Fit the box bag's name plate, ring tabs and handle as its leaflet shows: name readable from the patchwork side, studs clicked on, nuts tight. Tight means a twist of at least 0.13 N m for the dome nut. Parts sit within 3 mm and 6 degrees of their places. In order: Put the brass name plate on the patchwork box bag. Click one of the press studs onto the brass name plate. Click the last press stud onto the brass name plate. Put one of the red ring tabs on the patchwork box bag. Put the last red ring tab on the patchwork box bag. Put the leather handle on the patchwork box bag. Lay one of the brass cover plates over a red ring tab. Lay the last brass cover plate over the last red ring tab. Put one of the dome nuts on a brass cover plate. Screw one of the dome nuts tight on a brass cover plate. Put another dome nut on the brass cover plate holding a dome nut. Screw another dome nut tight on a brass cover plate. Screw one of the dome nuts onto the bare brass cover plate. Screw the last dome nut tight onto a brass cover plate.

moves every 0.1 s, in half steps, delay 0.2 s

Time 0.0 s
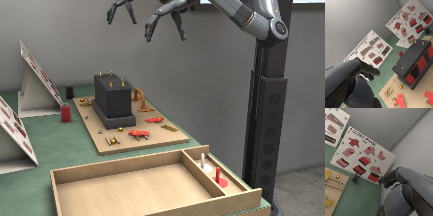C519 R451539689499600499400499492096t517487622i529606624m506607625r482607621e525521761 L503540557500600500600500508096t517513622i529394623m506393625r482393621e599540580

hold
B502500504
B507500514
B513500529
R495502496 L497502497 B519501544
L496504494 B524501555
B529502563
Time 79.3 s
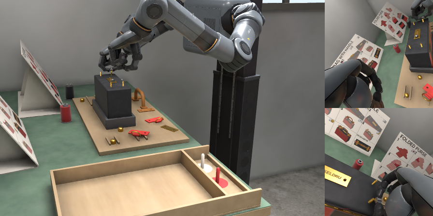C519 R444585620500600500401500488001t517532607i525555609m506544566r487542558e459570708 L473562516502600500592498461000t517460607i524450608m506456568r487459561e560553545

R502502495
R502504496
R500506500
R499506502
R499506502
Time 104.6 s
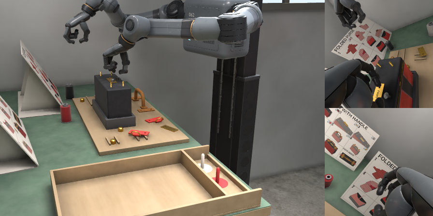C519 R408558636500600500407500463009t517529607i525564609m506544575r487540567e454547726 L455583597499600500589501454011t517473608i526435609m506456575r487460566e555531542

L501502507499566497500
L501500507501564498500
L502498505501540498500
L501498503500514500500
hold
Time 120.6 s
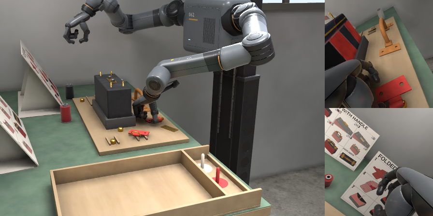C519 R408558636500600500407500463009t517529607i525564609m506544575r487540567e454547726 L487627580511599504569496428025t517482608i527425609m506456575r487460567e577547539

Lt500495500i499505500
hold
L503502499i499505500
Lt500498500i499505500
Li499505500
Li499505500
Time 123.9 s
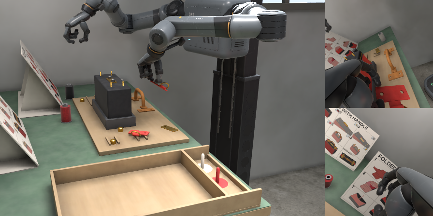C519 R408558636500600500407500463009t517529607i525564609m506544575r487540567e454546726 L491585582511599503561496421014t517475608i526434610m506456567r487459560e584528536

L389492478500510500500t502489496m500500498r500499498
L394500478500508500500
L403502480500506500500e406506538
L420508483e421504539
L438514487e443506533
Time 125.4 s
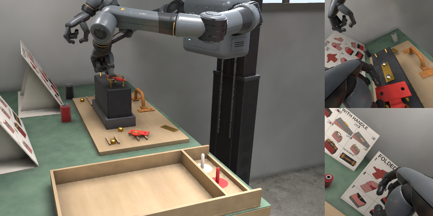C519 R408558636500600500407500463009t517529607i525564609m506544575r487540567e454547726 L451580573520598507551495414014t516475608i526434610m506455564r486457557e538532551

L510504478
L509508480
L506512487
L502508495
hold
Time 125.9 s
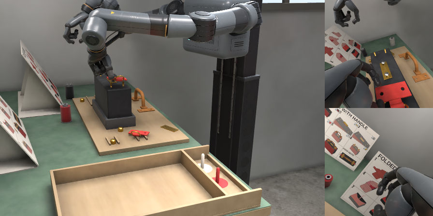C519 R408558636500600500407500463009t517529607i525564609m506544575r487540567e454547726 L452581570532594513551495414014t516475608i526434610m506455564r486457557e532532557

hold
L500500500501500498500
hold
hold
hold
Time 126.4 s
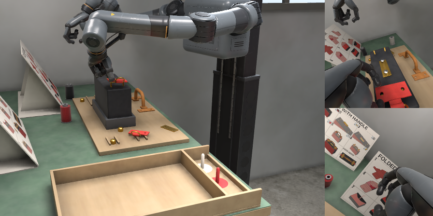C519 R408558636500600500407500463009t517529607i525564609m506544575r487540567e454547726 L452582569533593514551494414014t516475608i526434610m506455564r486457557e532533557

L499500502501502494500
L498500504501504487500
L498504504
L499508502500502496500
L501510498t503489495m500500499
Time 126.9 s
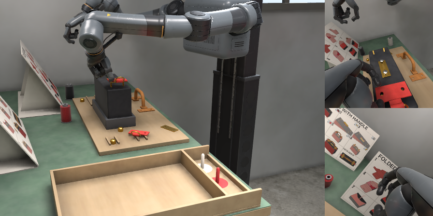C519 R408558636500600500407500463009t517529607i525564609m506544575r487540567e454547726 L452582570538591514550492413014t516475608i526434610m506455564r486457557e528532561

L500510500500500500500
L502510501
L502510501
L500510500
L500510500
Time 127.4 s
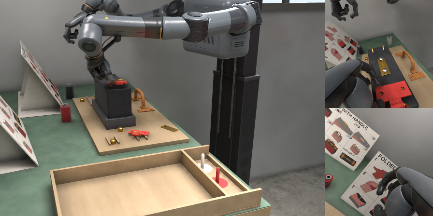C519 R407558636500600500407500463009t517529607i525564609m506544575r487540567e454547726 L452585570539591514549492413014t516475608i526434610m506455563r486457557e527533563

L502510501
L500510500
L500510500
L500508500
L502508501
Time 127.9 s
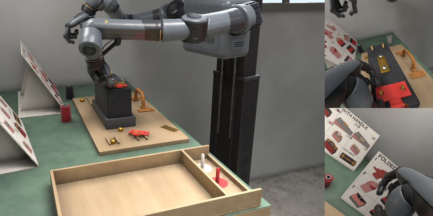C519 R407558636500600500407500463009t517529607i525564609m506544575r487540567e454547726 L452588570539591514549492413014t516475608i526434610m506455563r486457557e526534564

L500500500
hold
L500500500
hold
hold
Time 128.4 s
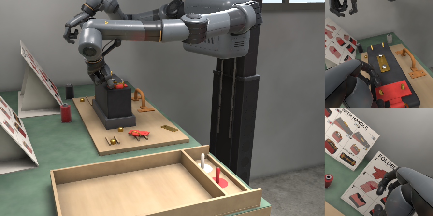C519 R407558636500600500407500463009t517529607i525564609m506544575r487540567e454547726 L452589570539591514549492413014t516475608i526434610m506455563r486457557e526535564

hold
Lt503490497i499511495
Lt501496499i499505498
Lt500501500i500499500
hold
Lt500502500i500497500
Lt500504500i500494500m500501502r500501502
Lt500503499m500500506r500501505
Li500497499m500502507r500502507
L503498499t501500499m500501507r500502506
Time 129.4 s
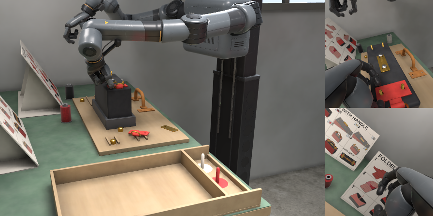C519 R407558636500600500407500463009t517529607i525564609m506544575r487540567e454547726 L452589570539591514549492413017t516478608i526431610m506456564r486458557e526535564

L510476492499488502500t501504500i501496499m500500506r500501505
L519448482498474504500
L536442470498458505500t500503500r500500502
L547450464497444507500
L552464462497436507500m500500501e636478423
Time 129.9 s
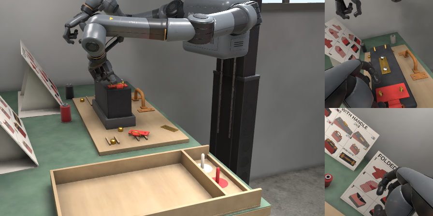C519 R407558636500600500407500463009t517529607i525564609m506544575r487540567e454547726 L453583568537592516557491418024t517482607i526426609m506457574r487460566e534534556

L551474464496432505500e629470444
L549490465496432505500e624472460
L545504468493434506500
L544522471492434503500
L538532475493432501500
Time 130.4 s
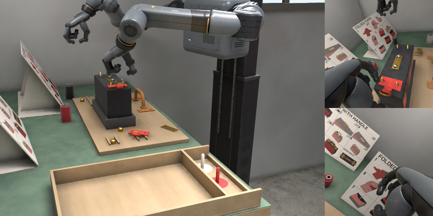C519 R408558636500600500407500463009t517529607i525564609m506544575r487540567e454547726 L466575558518594528594493465026t517483607i527424609m506456575r487460566e569527538

L531538481493432501500
L526542486493432501500
L523546488492432499500
L521548488492432499500
L516550483492432499500
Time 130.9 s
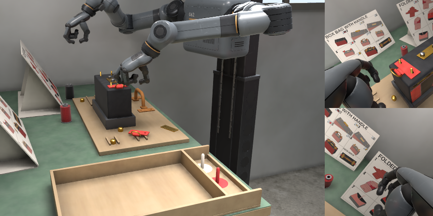C519 R408558636500600500407500463009t517529607i525564609m506544575r487540567e454547726 L476583552498597525595494529026t517483607i527424609m506456575r487460566e589524536

L513550482493430497500
L516554483494430495500e470540499
L524558485494430493500e464538501
L526562486494430493500
L527570484495432491500
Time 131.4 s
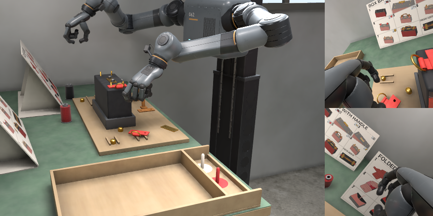C519 R408558636500600500407500463009t517529607i525564609m506544575r487540567e454547726 L481599547488598513553495585026t517483607i527424609m506456575r487460566e586535536

L523574484497448492500
L517572488498472495500
L510550492499488497500
hold
hold
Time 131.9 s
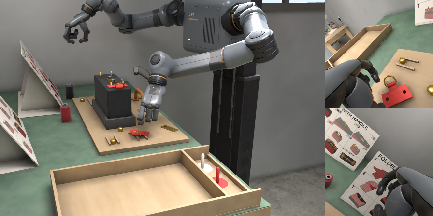C519 R407558636500600500407500463009t517529607i525564609m506544575r487540567e454547726 L487616543489599505511496599026t517483607i527424609m506456575r487460566e579546538

L500500500
Le496494498
L500504500501502498500
L497506501
L497508501501500498500
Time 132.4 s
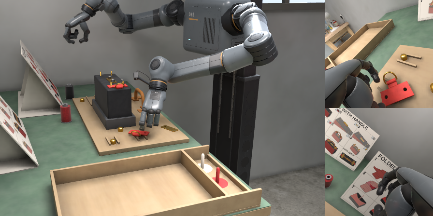C519 R408558636500600500407500463009t517529607i525564609m506544575r487540567e454547726 L488619543489599505509496599026t517483607i527424609m506456575r487460566e579546539

L499510502
L499510502
L500510500
L500512500
L500512500
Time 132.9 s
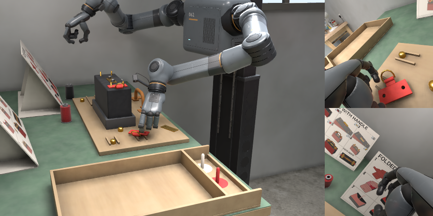C519 R407558636500600500407500463009t517529607i525564609m506544575r487540567e454547726 L487621543491599506510495599026t517483607i527424609m506456575r487460566e578547539

L500510500
L502510501
L502510501
L500506500
L500502500
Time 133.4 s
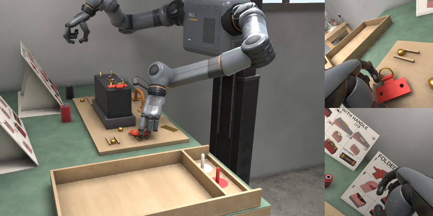C519 R407558636500600500407500463009t517529607i525564609m506544575r487540567e454547726 L487624543491599506510495599026t517483607i527424609m506456575r487460566e577549539

hold
L500500500t500496500i500504500
Lt500495500i499505500
hold
Lt500497500i499505500
Li499505500
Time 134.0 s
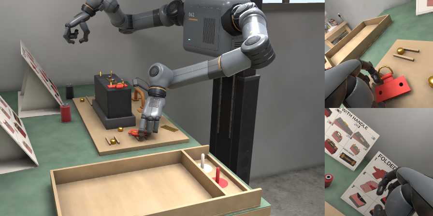C519 R408558636500600500407500463009t517529607i525564609m506544575r487540567e454547726 L487625543491599506510495599022t517480607i526427609m506456575r487460566e577549539

Lt500498500
Lt500498500i500505500
Lt500497500i500505500
Lt500501500i500501500
Lt501496499i500504498m500500498r500500499
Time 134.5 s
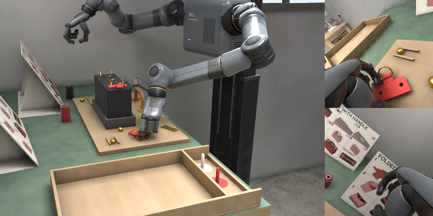C519 R408558636500600500407500463009t517529607i525564609m506544575r487540567e454547726 L487625543490599506510495599015t517477608i526434609m506456575r487460566e577549539

Lt501492497i500507496m500500497r500500497
Lt501489496i499509495
Lm500500497r500500497
Lt501489496i499512495m500500497r500500497
Lm500500497r500500497
Lm500500497r500500497
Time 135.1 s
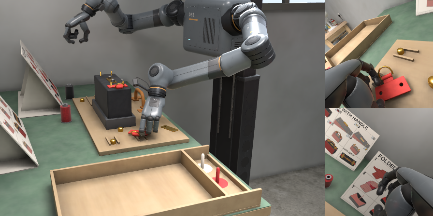C519 R408558636500600500407500463009t517529607i525564609m506544575r487540567e454547726 L487625543490599506510495599014t517476608i526434609m506456572r487460563e577549539

hold
L500500500m500500497r500499497
L500494500
L500480500500502500500m500500497
L500458500500506500500m500500497r500499499
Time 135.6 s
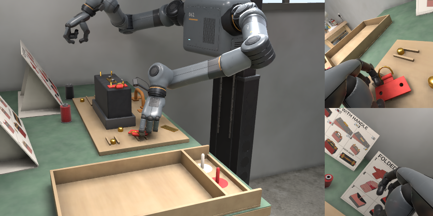C519 R408558636500600500407500463009t517529607i525564609m506544575r487540567e454547726 L487625543490599506510495599014t517476608i526434609m506456568r487460559e577549539

L500434500500514500500e514456489
L498406499500532500500
L494386495500550500500m500499499r500499499
L485382489500562500500
L476386489500568500500
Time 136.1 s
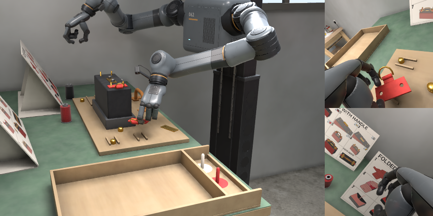C519 R407558636500600500407500463009t517529607i525564609m506544575r487540567e454547726 L487610543491599507523495597014t517476608i526434609m506456564r487458557e582540537

L474396508500570500500
L474412532500570500500e516448503
L475436561500568500500
L469458578500568500500
L459482580500570500500
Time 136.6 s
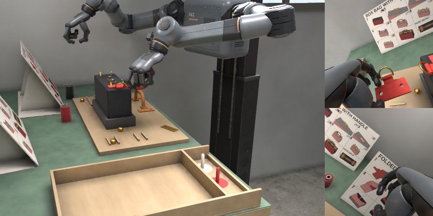C519 R408558636500600500407500463009t517529607i525564609m506544575r487540567e454547726 L481581545497599511576496565014t517476608i526434610m506455563r486457556e591523537

L449496578502570501500
L446500576502568501500
L444500576500568500500
L442500579500568500500
Re500498500 L441500581500570500500e404510518
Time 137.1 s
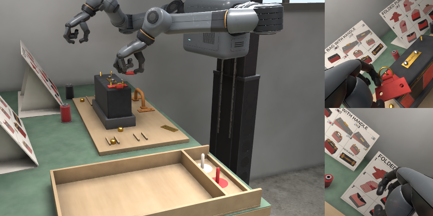C519 R408558636500600500407500463009t517529607i525564609m506544575r487540567e454547726 L468576568504599510600496498014t517476608i526434610m506455563r486457556e575524537

L439500582500570500500
L434500587500568500500
L432500592502566501500
L431500594501562503500
L434500593499552502500
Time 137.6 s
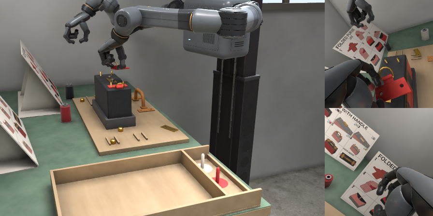C519 R408558636499600500407500463009t517529607i525564609m506544575r487540567e454546726 L451576591511599506577495437014t517476608i526434610m506455563r486457556e545529547

L439504586500536500500e410498587
L450508572499518502500
L464512550499504502500
L483508523
hold
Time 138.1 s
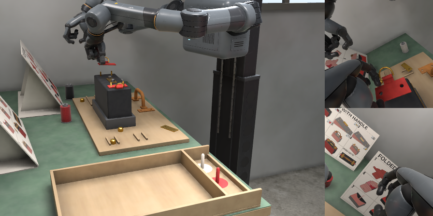C519 R407558636500600500407500463009t517529607i525564609m506544575r487540567e454547726 L435577613512599502551496414014t517476608i526434610m506455563r486457556e525530565

hold
L501500498
L501504498501500498500
L505512489502500490500
L508520482501500483500
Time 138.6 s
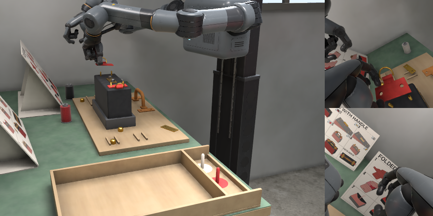C519 R408558636500600500407500463009t517529607i525564609m506544575r487540567e454547726 L433578615511599502551496414014t517476608i526434610m506455563r486457556e523530568

L507524484502500486500
L506520492
L504510495
hold
hold
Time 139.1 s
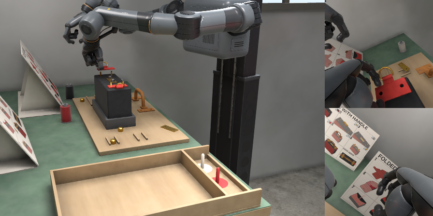C519 R407558636500600500407500463009t517529607i525564609m506544575r487540567e454547726 L435583612521598504551493414014t517476608i526434610m506455563r486457556e521532570

hold
L498498499499500502500
L500498500498496510500
L502500501498494514500
L504504502
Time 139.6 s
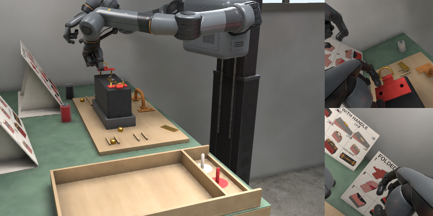C519 R407558636500600500407500463009t517529607i525564609m506544575r487540567e454547726 L435583612520598504551493414014t517476608i526434610m506455563r486457556e522533570

L502508501
L499510502
L497510501
L500510500
L501510498
